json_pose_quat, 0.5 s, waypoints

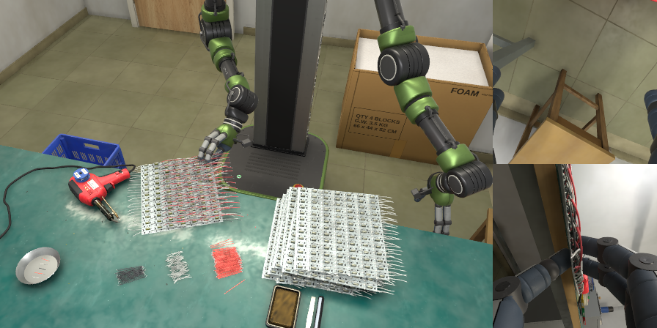R 562 -112 759, 97 -22 3, -3 0 100, 1, tips 0 -9 144, 12 9 145, -12 10 146. L 490 539 621, 4 3 -100, -94 -34 -5, 126, tips 0 75 145, 12 -74 147, -12 -74 147. Camera 1297 202 1537, -68 -18 -71, -26 97 0
{"right": {"position": [0.562, -0.112, 0.759], "rotation": [0.560, 0.546, 0.433, 0.448], "gripper": 0.001, "thumb": [0.000, -0.009, 0.144], "index": [0.012, 0.009, 0.145], "middle": [-0.012, 0.010, 0.146]}, "left": {"position": [0.490, 0.539, 0.621], "rotation": [0.024, -0.817, 0.576, -0.009], "gripper": 0.126, "thumb": [0.000, 0.075, 0.145], "index": [0.012, -0.074, 0.147], "middle": [-0.012, -0.074, 0.147]}}

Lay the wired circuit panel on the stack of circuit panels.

{"right": {"position": [0.557, -0.101, 0.827], "rotation": [0.641, 0.449, 0.357, 0.510], "gripper": 0.000, "thumb": [0.000, 0.012, 0.132], "index": [0.012, -0.010, 0.136], "middle": [-0.012, -0.009, 0.137]}, "left": {"position": [0.490, 0.539, 0.620]}}
